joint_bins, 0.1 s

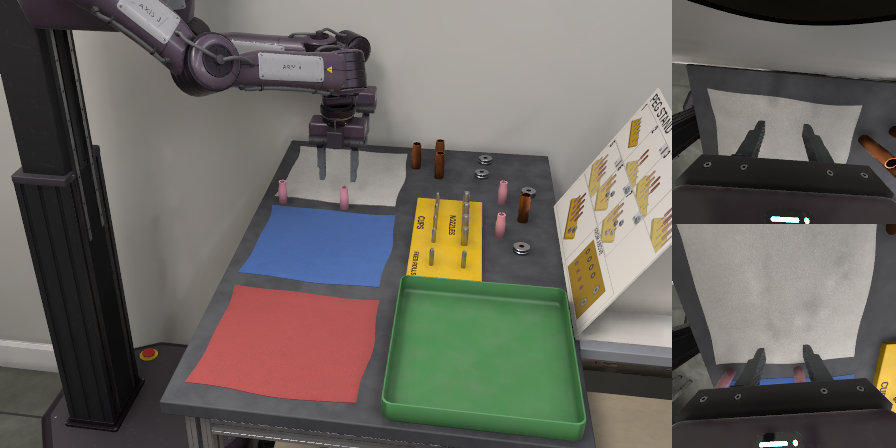R joints 40 -13 -52 44 -66 -64 23, 447 108 876, 0 0 -100, 100 0 0, 53. L joints 2 1 1 89 40 -91 49, 447 285 877, 0 0 -100, 100 0 0, 53. Torso joints 900. Base. Camera 679 -1306 1604, -14 85 -51, 99 16 -1

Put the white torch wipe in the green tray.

128 128 129 129 126 127 130 123 128 129 127 130 128 126 129 123 123 128 128 128
